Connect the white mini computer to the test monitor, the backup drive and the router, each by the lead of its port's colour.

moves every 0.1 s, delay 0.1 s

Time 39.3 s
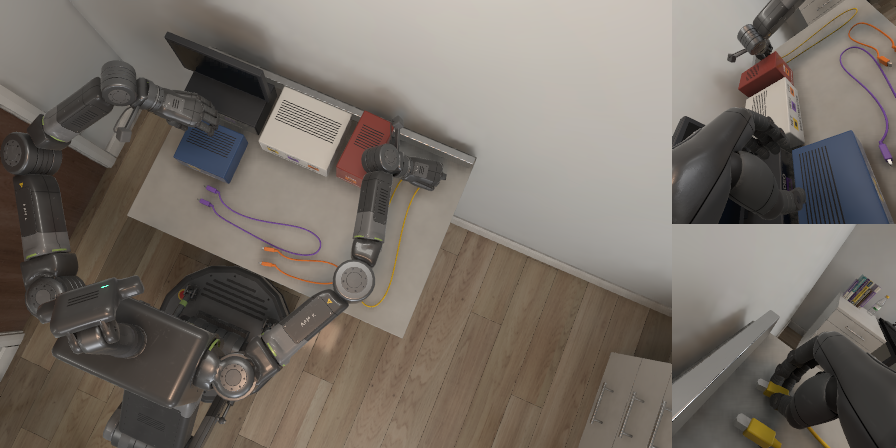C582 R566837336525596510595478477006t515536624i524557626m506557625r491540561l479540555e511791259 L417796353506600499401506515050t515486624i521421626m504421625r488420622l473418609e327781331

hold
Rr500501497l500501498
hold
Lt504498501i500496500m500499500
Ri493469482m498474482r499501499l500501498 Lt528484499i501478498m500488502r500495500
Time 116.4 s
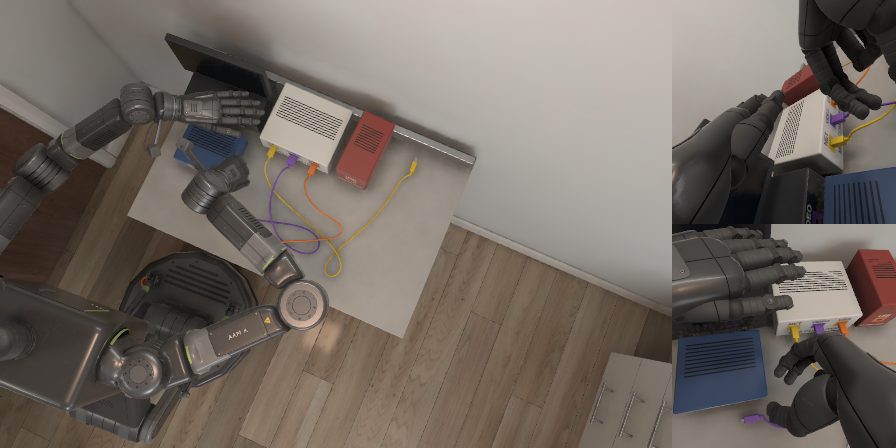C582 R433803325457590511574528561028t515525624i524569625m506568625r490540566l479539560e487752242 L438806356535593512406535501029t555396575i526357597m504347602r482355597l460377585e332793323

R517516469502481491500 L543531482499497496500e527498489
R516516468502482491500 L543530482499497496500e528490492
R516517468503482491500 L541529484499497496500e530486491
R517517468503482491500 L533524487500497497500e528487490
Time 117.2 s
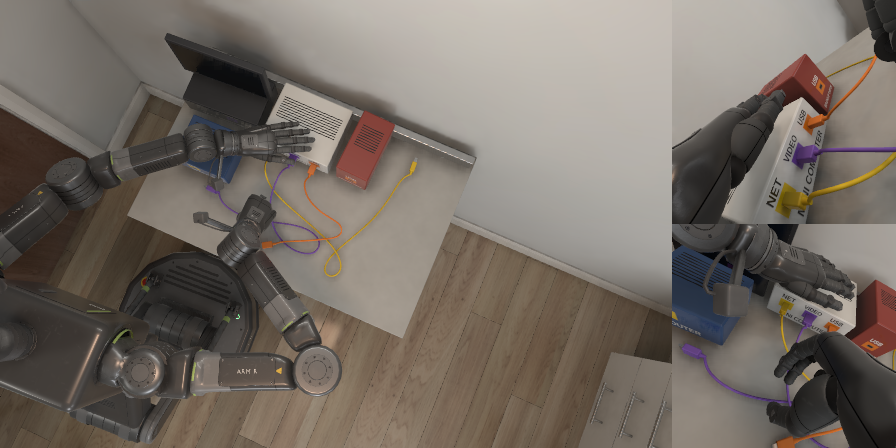C582 R448817300478598500540509591028t515525624i524569625m506568625r490540566l479539560e491757209 L465825346540591513409541493029t555396575i526357597m504347602r482355597l460377585e349788316

R516517468503482491500
R517517468502482491500 L498499499
R516515470502483491500
R513513475502485493500
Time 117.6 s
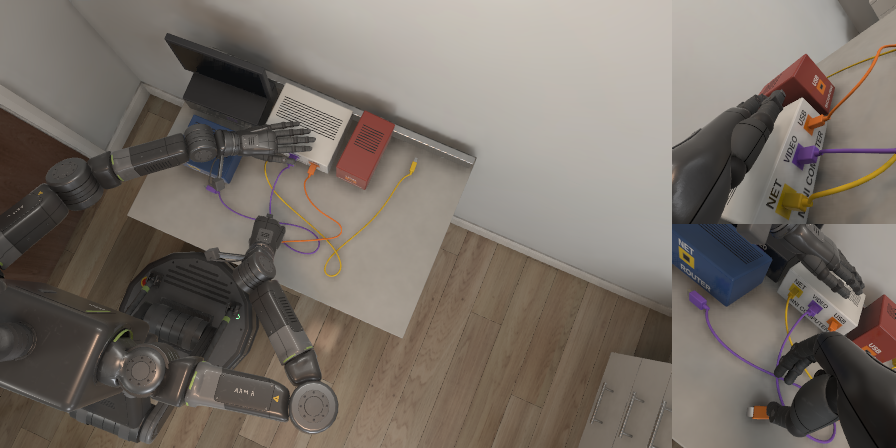C582 R456824287490599499517502599028t515525624i524569625m506568625r490540566l479539560e488757192 L465825346541590513409542493029t555396575i526357597m504347602r482355597l460377585e349788316

R508509481501489495500
R504504490501494497500
hold
hold
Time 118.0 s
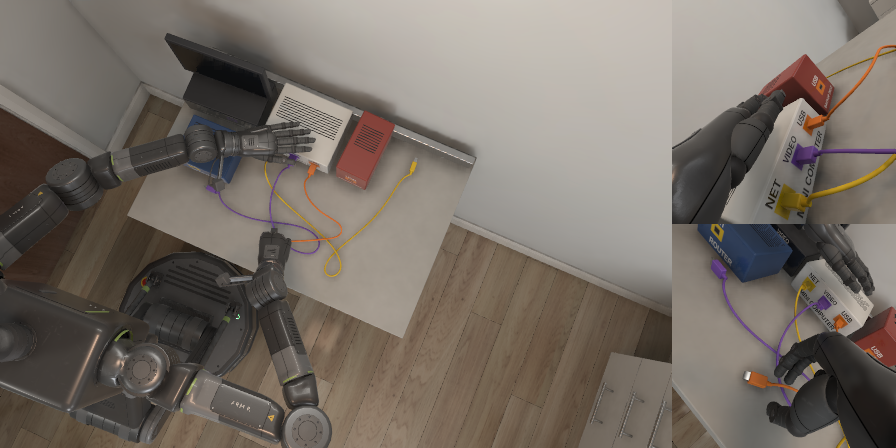C582 R459827281496600500504500600028t515525624i524569625m506568625r490540566l479539560e486757186 L465825346541590513409542493029t555396575i526357597m504347602r482355597l460377585e349788316

hold
R499499500
R499499500
R498499501 L498498501
hold
L498498501
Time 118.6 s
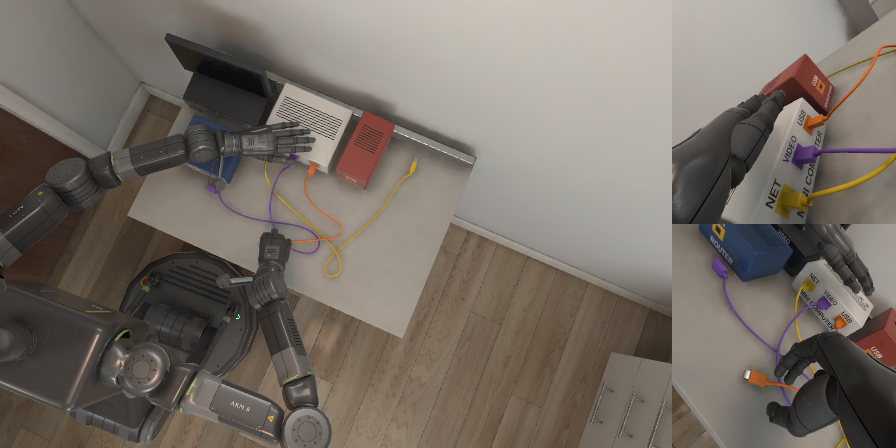C582 R459827281496600501504499600028t515525624i524569625m506568625r490540566l479539560e486757186 L465825346541591513409542493029t555396575i526357597m504347602r482355597l460377585e349788316

R498499500
hold
hold
R497504505499499500500
R496510510
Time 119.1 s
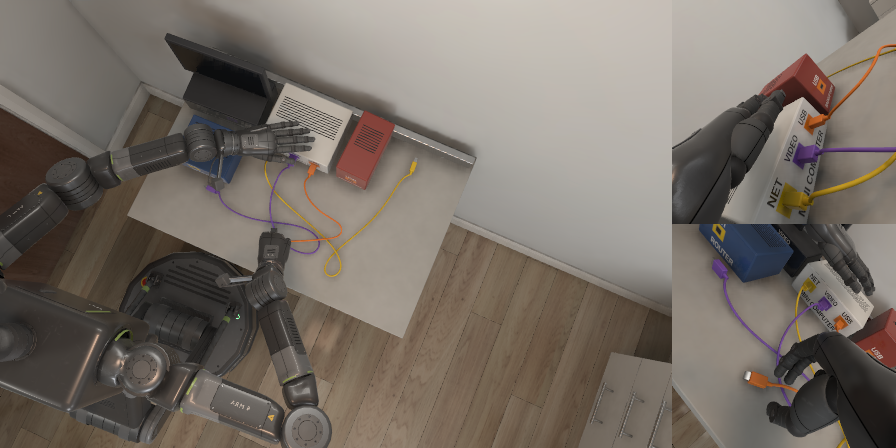C582 R459828282496600500504500600028t515525624i524569625m506568625r490540566l479539560e486757187 L464825346541591513409542493029t555396575i526357597m504347602r482355597l460377585e349788316

R495516513499498501500
R495518512
R495517508500499501500
R496513503
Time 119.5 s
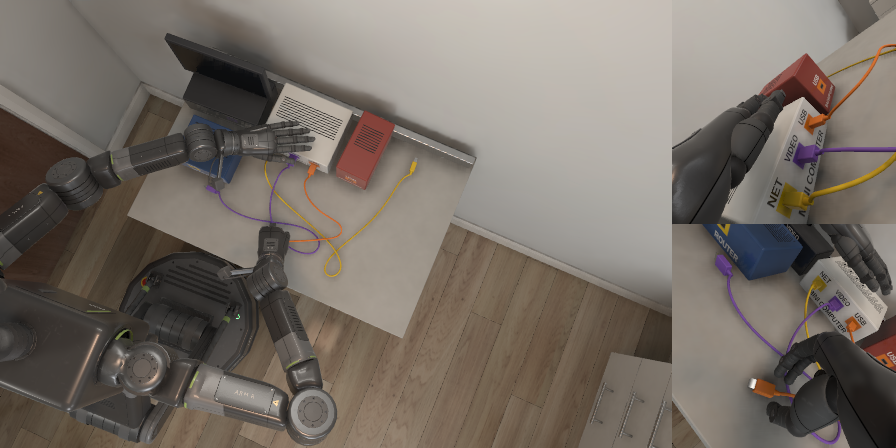C582 R457835286495600499502501600028t515525624i524569625m506568625r490540566l479539560e489759195 L465825347541591513409542493029t555396575i526357597m504347602r482355597l460377585e349788316

R496510500
R497509499
hold
R498502500
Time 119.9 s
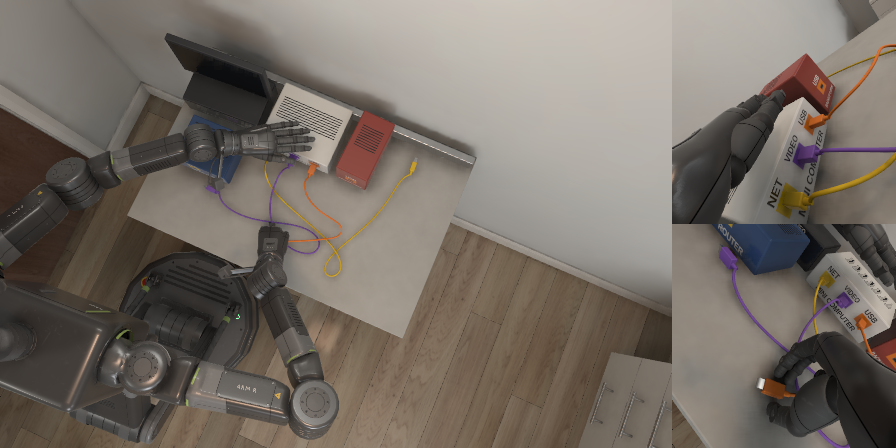C582 R457838286495600500502501600028t515525624i524569625m506568625r490540566l479539560e489759197 L464825347541591513409542493029t555396575i526357597m504347602r482355597l460377585e349788316

hold
hold
Rt500503500i500498500m500499501
Rt500505500i500496500m500496500
hold
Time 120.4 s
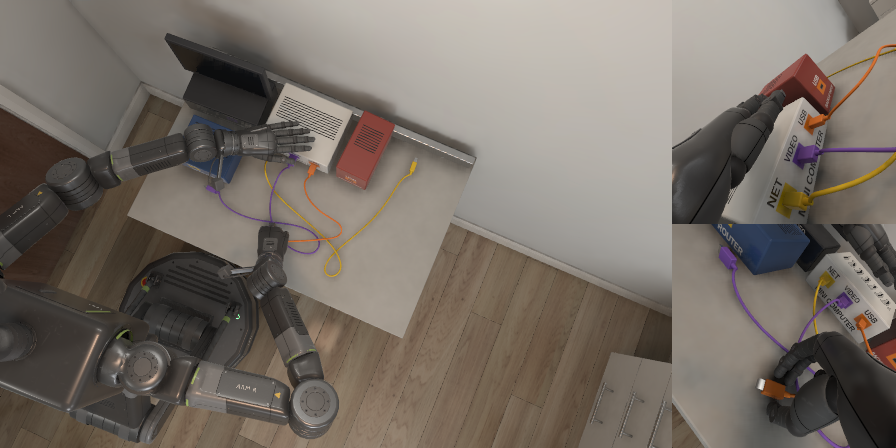C582 R457838287495600500502500600024t515527624i524567625m506566625r490540566l479539560e489759197 L464825347541591513409542493029t555396575i526357597m504347602r482355597l460377585e349788316

Rt500504500i500496500m500496500
Rt501504500i500496500m500497501
Rt501504500i500496500m500496501
Rt501505500i500496500m500496500
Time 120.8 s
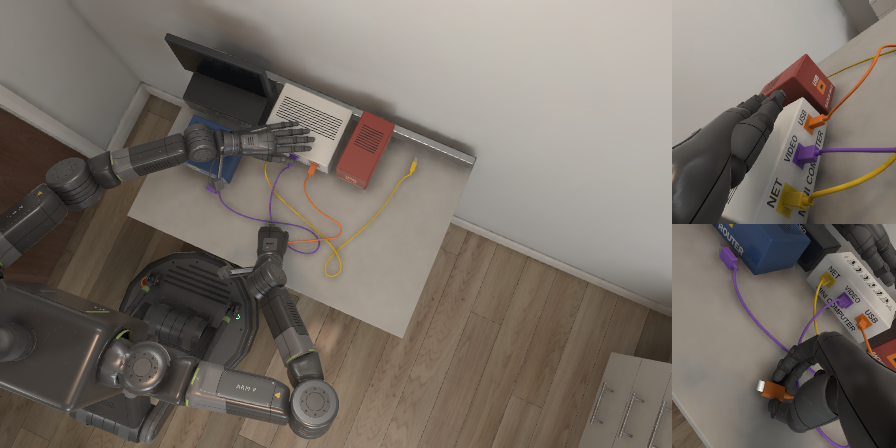C582 R456838287495600500502500600016t515531624i524562625m506562625r490540566l479539560e489759197 L464825346541590513409542493029t555396575i526357597m504347602r482355597l460377585e349788316

Rt500499500i500496500m500501500
Ri500496500
Rt500506498i500498499m500498499
Rt502518494i499494497m500492497r500500498l500500498
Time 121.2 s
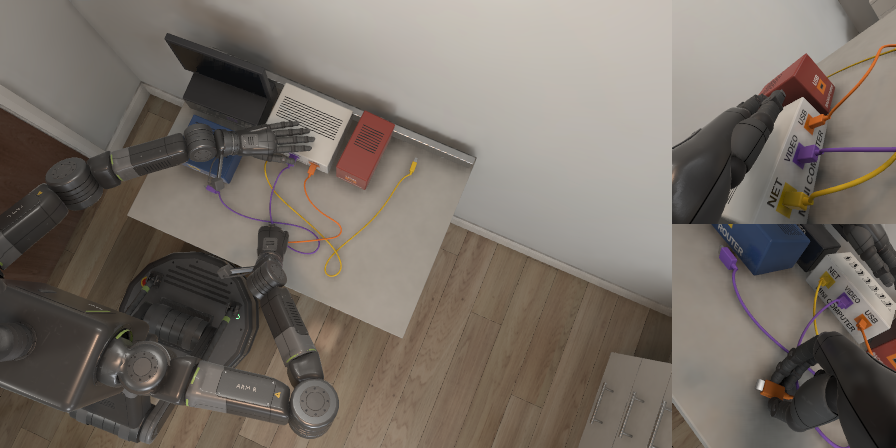C582 R456838287495600500502500600015t515531624i524559626m506562625r490540566l479539560e489759197 L464825347541591513409542493029t555396575i526357597m504347602r482355597l460377585e349788316

Rt503529489i498489495m500487494r500500497
Rt504531488i497486495m499486494r500500497l501500497
R499500499t503529488r500500497
Ri497485494r500500497l501500498
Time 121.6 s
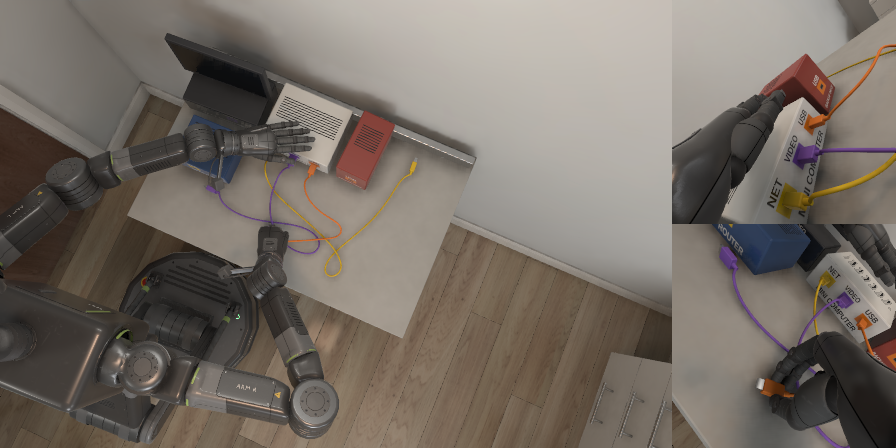C582 R456838286495600500502501600010t515535624i524560625m505560624r490540563l479539556e489759197 L464825346541590513409542493029t555396575i526357597m504347602r482355597l460377585e349788316

Rm500486494r500500497l500500498
Rr500500497l500500498
hold
Rr500501497l500501498
hold
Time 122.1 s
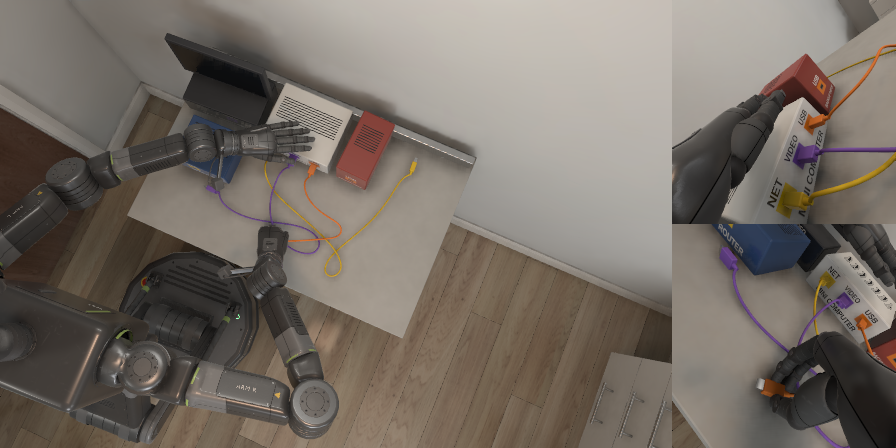C582 R456838287495600500502500600010t515535624i524559625m505560625r490540559l479539554e489759197 L464825347541590513409542493029t555396575i526357597m504347602r482355597l460377585e349788316

hold
Rr499501499l500501499
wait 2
R500489499r500501499l500501499
R501477499500502500500
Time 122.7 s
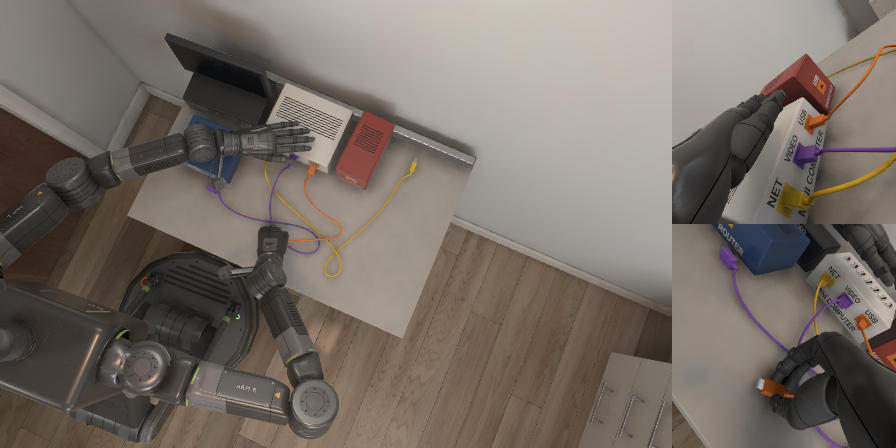C582 R456838287495600500502500600010t515535624i524559625m505560625r490541557l478541552e489759197 L464825347541590513409542493029t555396575i526357597m504347602r482355597l460377585e349788316

R505471499501508500500t504526489i497486495m501488495r500501499
R510476497500515500500t503521492i498489496m501491496r500501499
R513483497500519500500
R514488497500520500500
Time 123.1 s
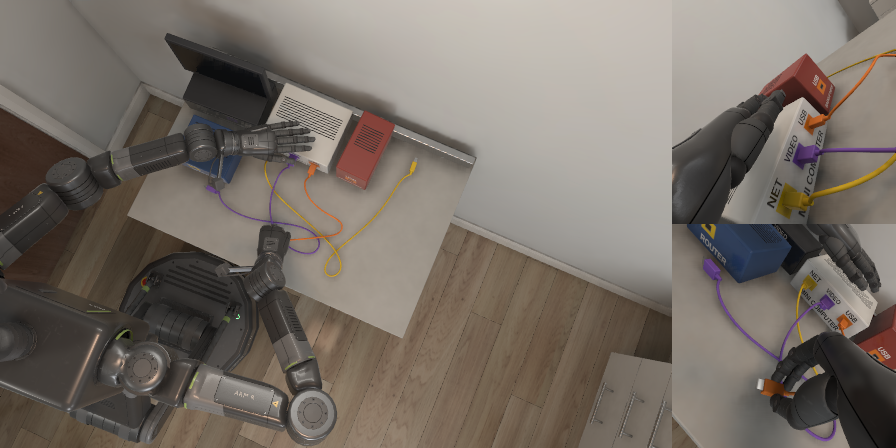C582 R460829286495600500515500599010t515535624i524560625m506559625r490543556l478542551e488758192 L465825347541591513409542493029t555396575i526357597m504347602r482355597l460377585e349788316

R515491497500521499500
R516492497500521499500
R515492497500521499500
R515492497500521500500
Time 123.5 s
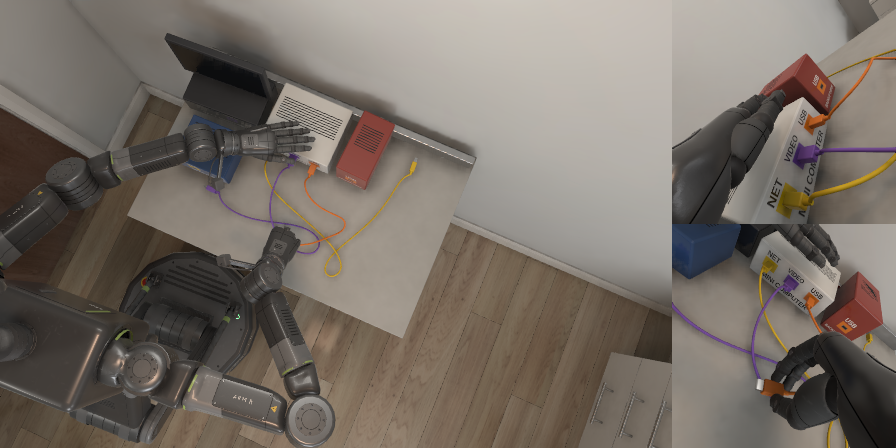C582 R466826285495600502542500591010t515535624i524560625m506559625r490543556l478542551e488757191 L465825347541591513409542493029t555396575i526357597m504347602r482355597l460377585e349788316

R514492497500521500500
R515491497500521500500
R515491497500521499500
R515492497500521499500
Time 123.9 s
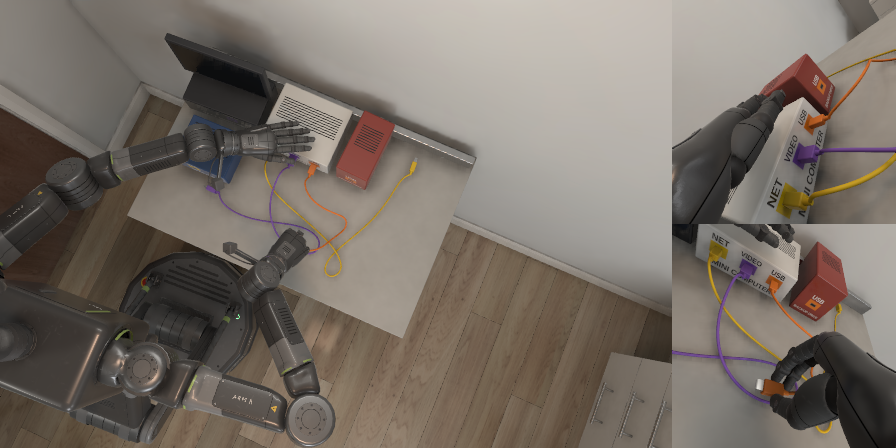C582 R471823284496600503563500577010t515535624i524560625m506559625r490543556l478542551e488757192 L465825347541591513409542493029t555396575i526357597m504347602r482355597l460377585e349788316

R514492497500521499500
R514492497500520500500
R514493500500521500500
R515495504500521500500
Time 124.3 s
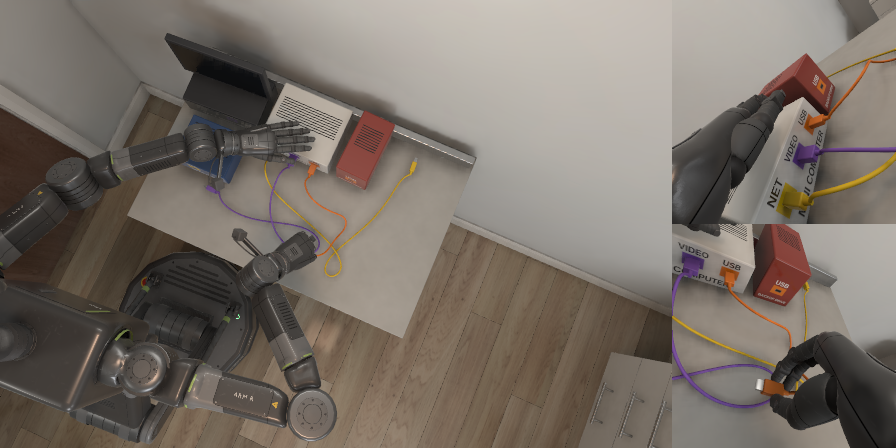C582 R478821283497600505582500557010t515535624i524560625m506559625r490543555l478542551e489757195 L465825347541591513409542493029t555396575i526357597m504347602r482355597l460377585e349788316

R514498511499521500500e507498529
R514500516499521499500
R514501520500521499500
R513503520500521499500
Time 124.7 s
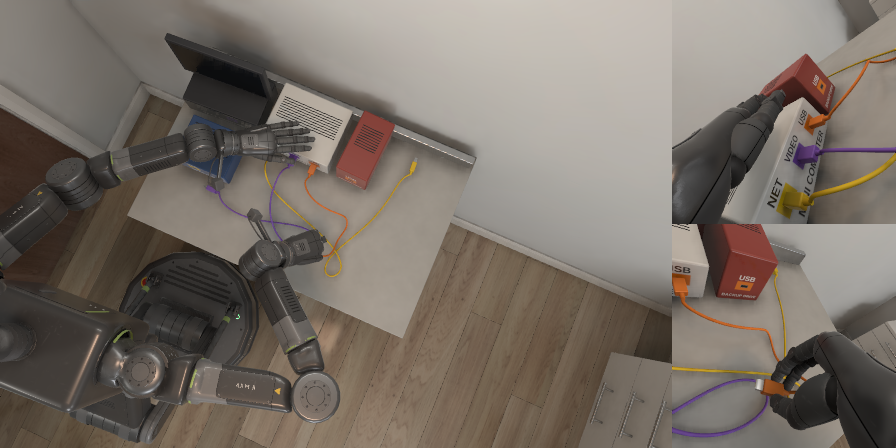C582 R485820287499600505596500527010t515535624i524560625m506559625r490543555l478542551e491757208 L465825347541590513409542493029t555396575i526357597m504347602r482355597l460377585e349788316

R513503520500521500500
R514502520500521500500
R514501520500520500500
R513502520500520499500e497500535
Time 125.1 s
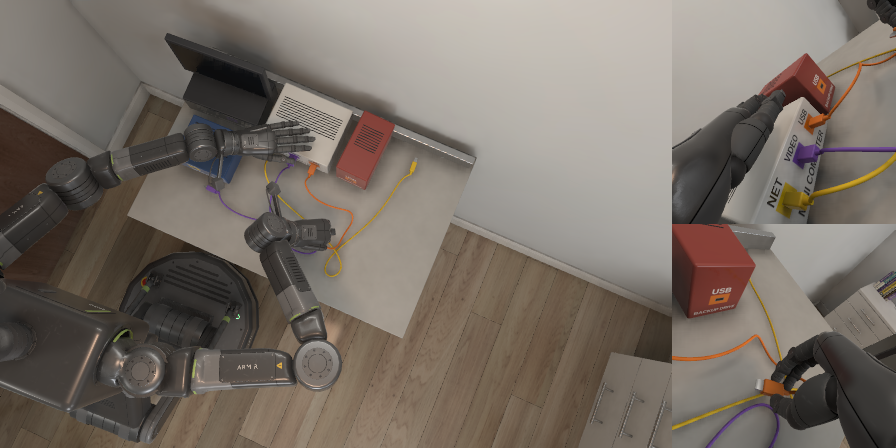C582 R491822296500600505600500499010t515535624i524560625m506559625r490543555l478542551e491758222 L465825347541591513409542493029t555396575i526357597m504347602r482355597l460377585e349788316

R513502519500521499500
R514502519500521499500
R514501520500521499500
R514502520500520499500
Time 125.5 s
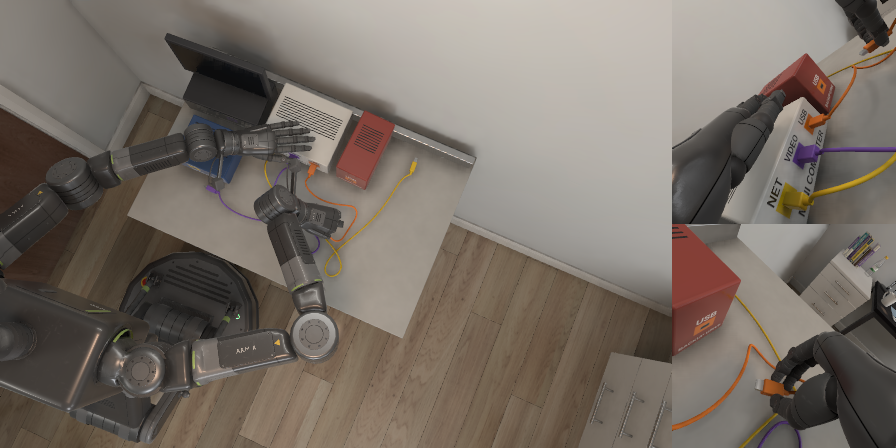C582 R496823303502600504596499471010t515535624i524560625m506559625r490543555l478542551e489759236 L465825347541591513409542493029t555396575i526357597m504347602r482355597l460377585e349788316

R514503522501520500500
R515505523501519500500t503523491i497488496m499489495
R514508524500515499500
R513510524500510499500t503525490i497486495m500488494
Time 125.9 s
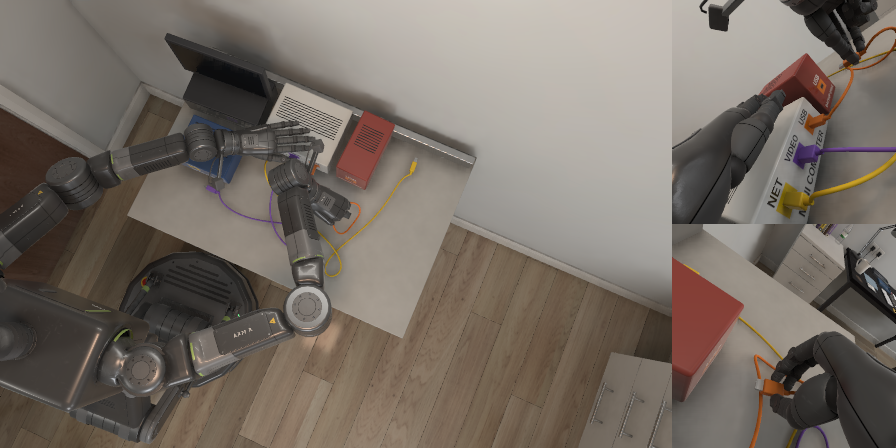C582 R502825311503600504586500449010t515535624i524560625m506559625r490543555l478542551e486760246 L465825347541591513409542493029t555396575i526357597m504347602r482355597l460377585e349788316

R510510521t504528488i497484494m500487494
R508508516t504529487m500486493
R504504508i497484494
Rt503522491i498487495m499489495
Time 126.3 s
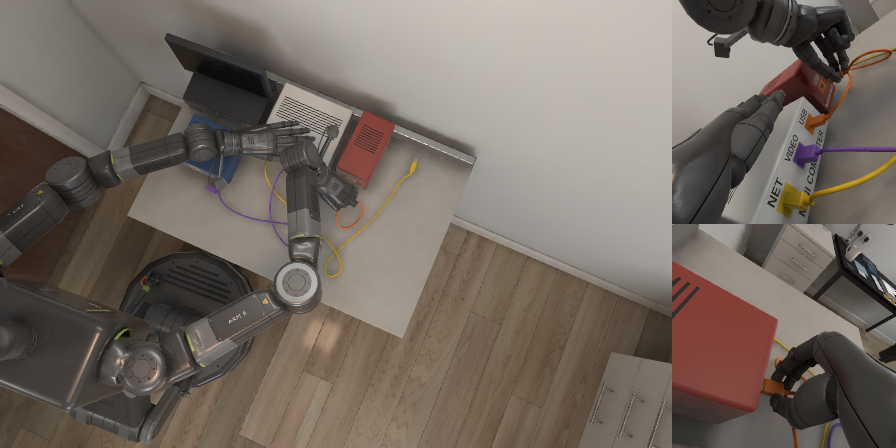C582 R507829320504600503581499442009t515536624i524560626m506559625r490543555l478542551e481763256 L465825347541591513409542493029t555396575i526357597m504347602r482355597l460377585e349788316

Rt502521492i498488496m499490495
Ri497488496
hold
hold
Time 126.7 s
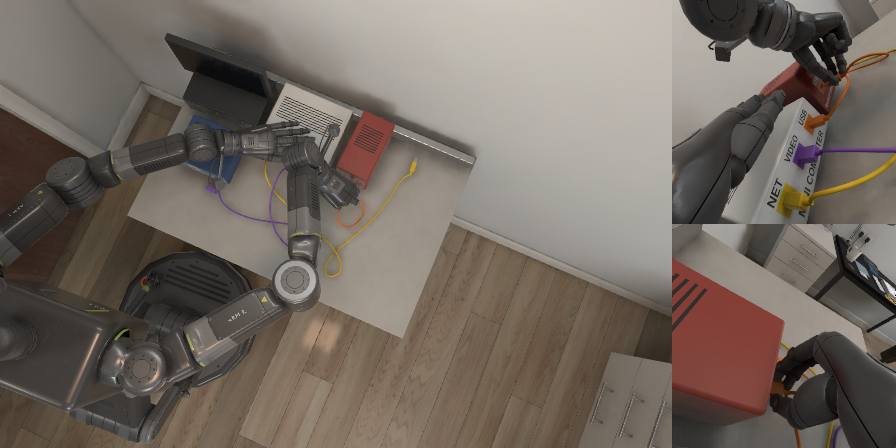C582 R507829320504600504581499442010t515535624i525560626m507559625r490543555l478542551e481763257 L465825347541591513409542493029t555396575i526357597m504347602r482355597l460377585e349788316

R499498501500503498500
R498498502499505496500
R498499503499506495500
R498499503499506495500
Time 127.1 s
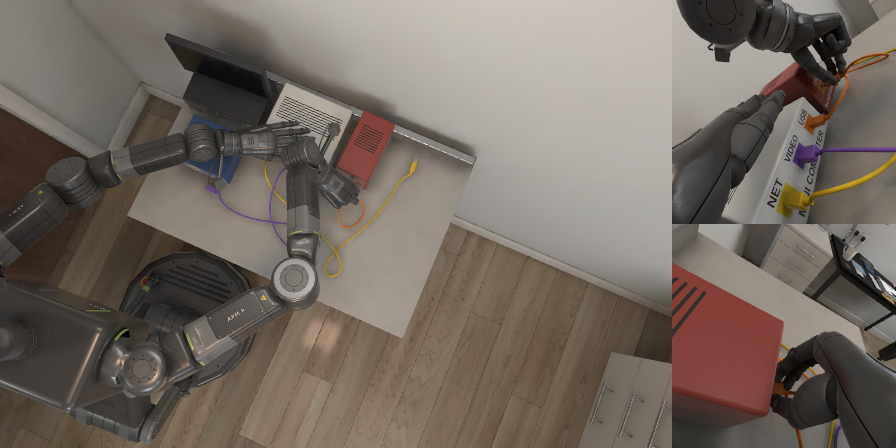C582 R507829321507600503579496439010t515535624i524560626m507559625r490543555l478542551e479764259 L465825347541591513409542493029t555396575i526357597m504347602r482355597l460377585e349788316

hold
R499498500500502498500
hold
hold
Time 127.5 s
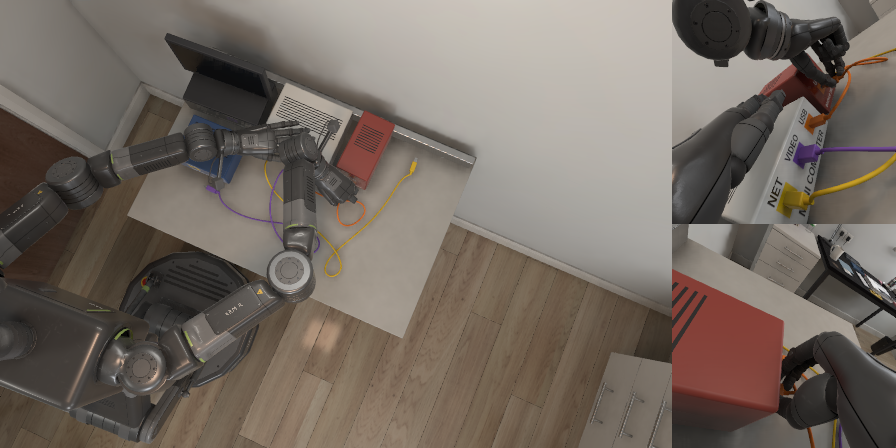C582 R507829322511599502576493435010t515535624i524560626m507559625r490543555l478542551e478764261 L465825347541591513409542493029t555396575i526357597m504347602r482355597l460377585e349788316

hold
R499499500497500499500
R499499501495501498500
R500499503
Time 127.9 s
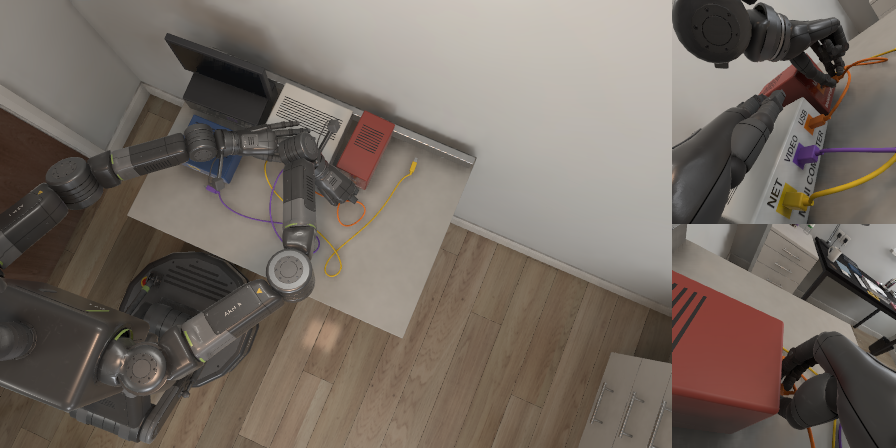C582 R508830322512599500575491435010t515535624i524560626m507559625r490543555l478542551e477765262 L465825347541591513409542493029t555396575i526357597m504347602r482355597l460377585e349788316

R501498504499500498500
R501498504
R501499504501499499500t503523491i497487495m499489495
Rt504525489i497486494m499487494
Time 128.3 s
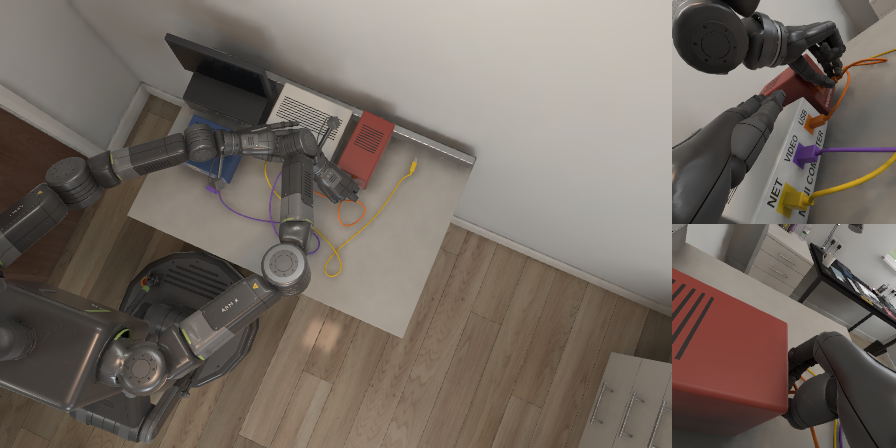C582 R508830323514599497575488435009t513536624i524560626m507560625r490543555l478542551e475765265 L465825346541590513409542493029t555396575i526357597m504347602r482355597l460377585e349788316

Rt505528488i497484494m499485493
R499498503t505529487
hold
hold
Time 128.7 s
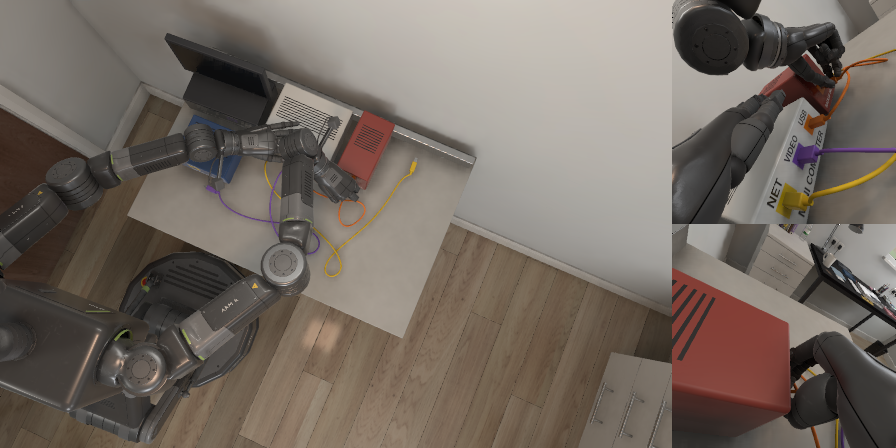C582 R508830323514599497575488435009t513536623i525560626m507560625r490543555l478542551e475765265 L465825346541591513409542493029t555396575i526357597m504347602r482355597l460377585e349788316

R498498500
R498498498500501500500
R497498498498506500500
R497498499496510500500
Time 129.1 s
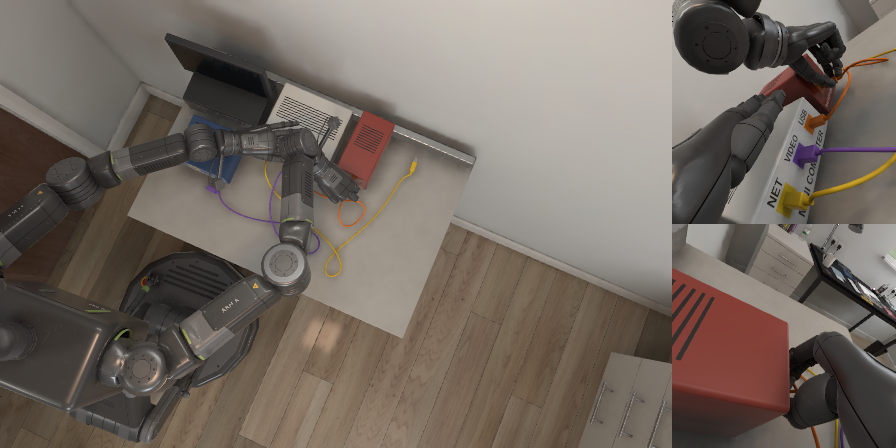C582 R508830323514599497574487434009t513536624i525560626m507560625r490543555l478542551e475765265 L465825347541591513409542493029t555396575i526357597m504347602r482355597l460377585e349788316

R497498500497509500500t505526489m498486493
Rt504521492i497488496m499488495
hold
hold
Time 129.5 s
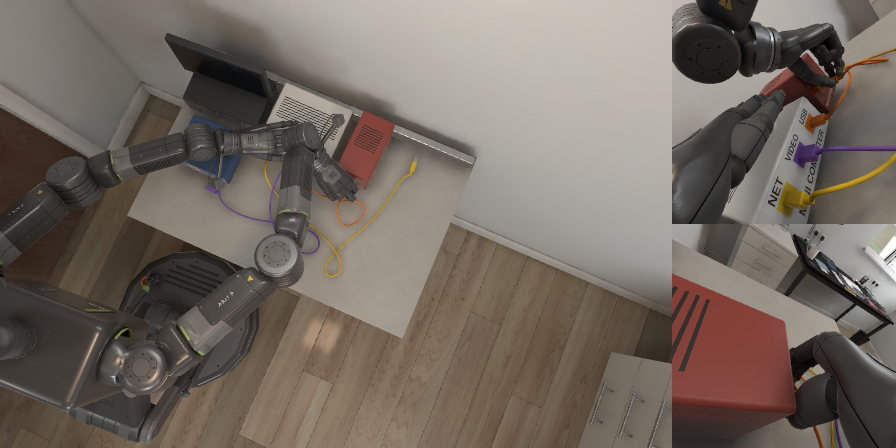C582 R508830323513599492568485428009t513536624i524560626m506560625r490543555l478542551e472766269 L464825347541591513409542493029t555396575i526357597m504347602r482355597l460377585e349788316

R499498499497503500500
R498498500496506500500
R497498501496505500500
R499499502t504523491i497487495m499488494
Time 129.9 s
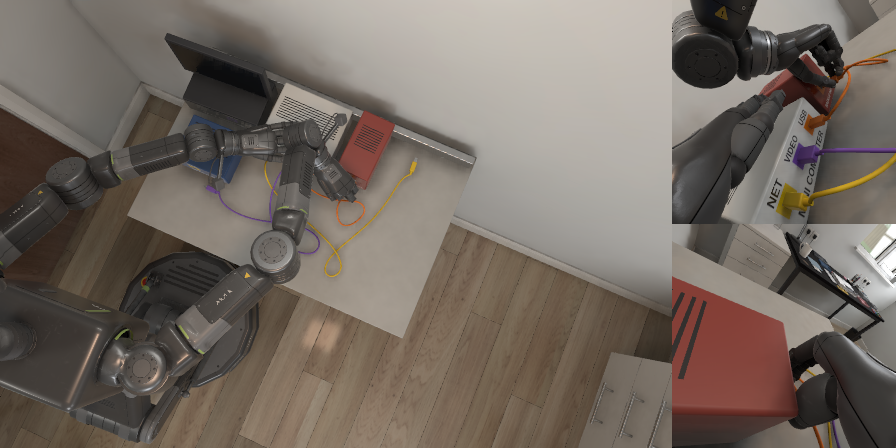C582 R508829322513599489564483425009t513536624i524560626m507560626r490543555l478542551e469767272 L465825346541591513409542493029t555396575i526357597m504347602r482355597l460377585e349788316

R500499503t505526489i497485494m499486493
R501499503t505529488i497484494m498485493
R501499504t506530486i496483493m498484492
R500499504499500500500
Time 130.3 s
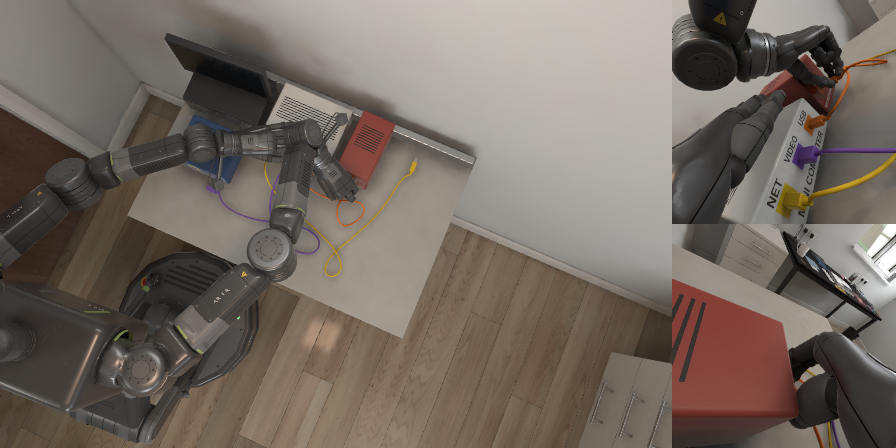C582 R508829322513598489563483425008t512536624i525559626m505559625r490543555l478542551e468767273 L464825346541590513409542493029t555396575i526357597m504347602r482355597l460377585e349788316

R499499505
R500499505
hold
hold
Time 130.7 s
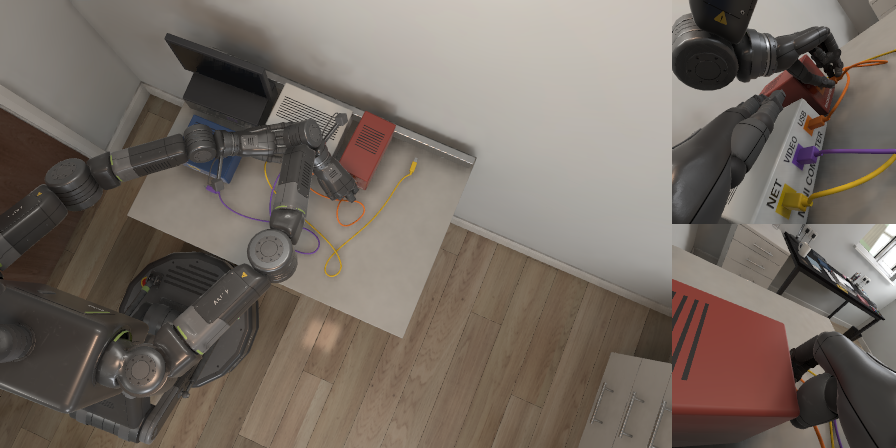C582 R508829323514599490564483425008t511537623i524560626m505560626r490543555l478542551e468767273 L464824346541590513409542493029t555396575i526357597m504347602r482355597l460377585e349788316

hold
R498499501
R496499499498501500500
R497500498500499498500
R498501498504496497500
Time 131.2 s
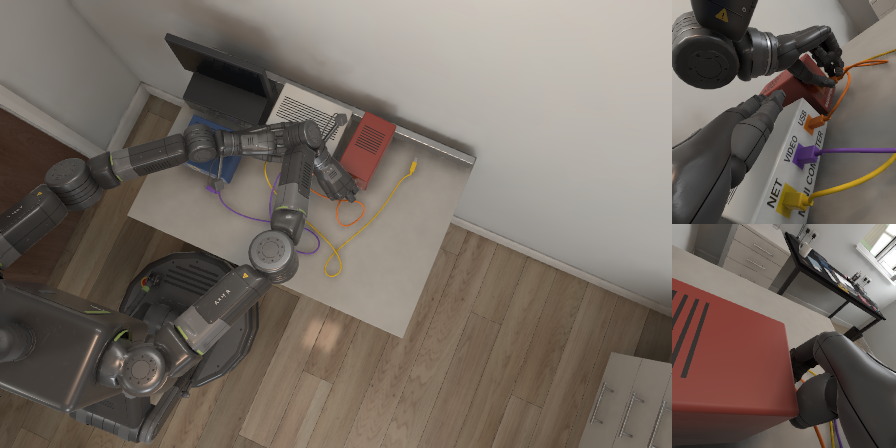C582 R508830323515598491564483425008t512536624i524560626m505559625r490543555l478542551e470767271 L464825347541591513409542493029t555396575i526357597m504347602r482355597l460377585e349788316

R498501498505494496500
R499500498505495496500
R499499499503497497500
hold
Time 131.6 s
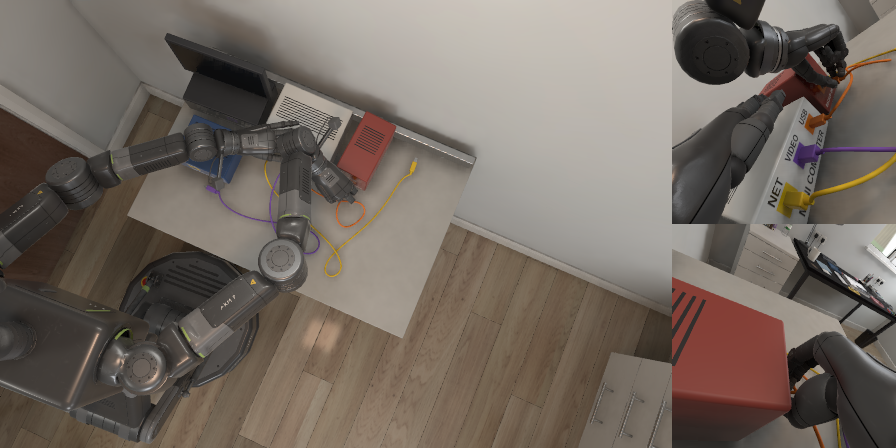C582 R508830322519598497568485428008t513537624i524560626m505559625r490543555l478542551e474766267 L465825347541591513409542493029t555396575i526357597m504347602r482355597l460377585e349788316

hold
hold
R498498500
R498497500
R497497500t505527489i497484494m500486493
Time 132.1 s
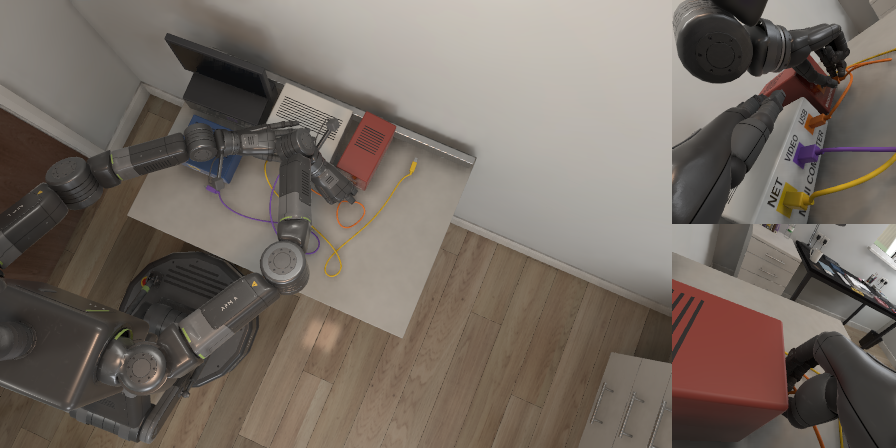C582 R508830322521598498568485428008t513537624i524560626m505559625r490543555l478542551e474766266 L465825347541591513409542493029t555396575i526357597m504347602r482355597l460377585e349788316

R498497501t505521492i498487495m500489495
hold
R499498501
R500498501t505525490i497485495m500487494
